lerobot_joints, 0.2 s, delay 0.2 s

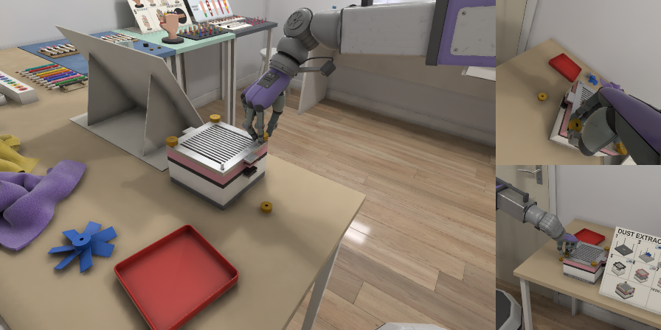R joints 12 79 130 37 -78 -93, 656 -14 880, 1 -1 -100, 29 96 -1, 17, tips 16 31 122, 24 62 123, 6 63 122, -8 28 64, -17 31 57. Torso joints 695. Base. Camera 391 517 1216, 40 -71 -58, -85 -52 5
{"j1.pos": 11.9, "j2.pos": 79.3, "j3.pos": 129.6, "j4.pos": 37.3, "j5.pos": -78.0, "j6.pos": -92.6, "grip.pos": 18, "thumb_x.pos": 15.5, "thumb_y.pos": 30.8, "thumb_z.pos": 121.6, "index_x.pos": 23.8, "index_y.pos": 61.7, "index_z.pos": 122.5, "middle_x.pos": 5.6, "middle_y.pos": 63.2, "middle_z.pos": 122.4, "ring_x.pos": -8.1, "ring_y.pos": 28.2, "ring_z.pos": 64.4, "little_x.pos": -17.1, "little_y.pos": 30.8, "little_z.pos": 56.9, "t1.pos": 694.6, "forward.pos": 0.0, "left.pos": 0.0, "turn_left.pos": 0.0}

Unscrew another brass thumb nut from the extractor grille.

{"j1.pos": 8.3, "j2.pos": 80.6, "j3.pos": 217.2, "j4.pos": 27.4, "j5.pos": -105.6, "j6.pos": -130.8, "grip.pos": 2, "thumb_x.pos": 14.5, "thumb_y.pos": 49.8, "thumb_z.pos": 113.6, "index_x.pos": 22.1, "index_y.pos": 51.5, "index_z.pos": 119.7, "middle_x.pos": 5.4, "middle_y.pos": 53.3, "middle_z.pos": 118.3, "ring_x.pos": -8.1, "ring_y.pos": 29.2, "ring_z.pos": 62.4, "little_x.pos": -16.1, "little_y.pos": 30.8, "little_z.pos": 56.9, "t1.pos": 694.6, "forward.pos": 0.1, "left.pos": 0.0, "turn_left.pos": 0.0}
